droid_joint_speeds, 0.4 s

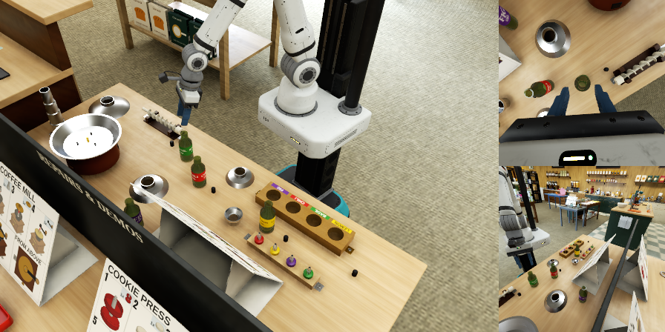R joints 20 12 131 3 21 -2, 471 -143 193, 26 -8 -96, -34 -94 -2, 46. Torso joints 487. Camera 1032 822 1086, -47 -52 -72, -76 66 2

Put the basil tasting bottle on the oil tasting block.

[0.01, 0.02, 0.01, -0.04, -0.05, 0.01, 0.58, 0.000]
